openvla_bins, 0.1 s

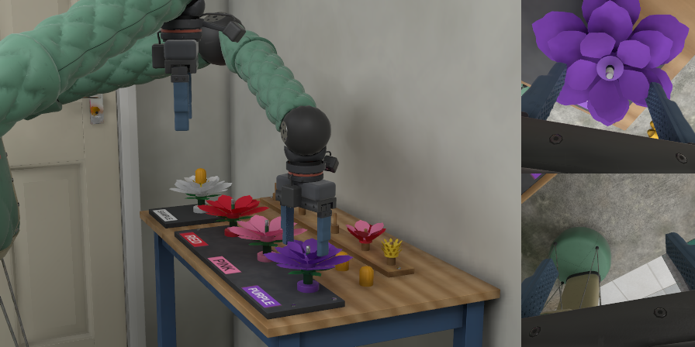R -120 -89 1357, 1 98 21, 4 21 -98, 110. L 81 126 1577, 1 97 24, 65 18 -74, 81. Camera 565, -1 -98 -21

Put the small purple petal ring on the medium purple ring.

128 128 128 128 128 128 255 128 128 128 128 128 128 222
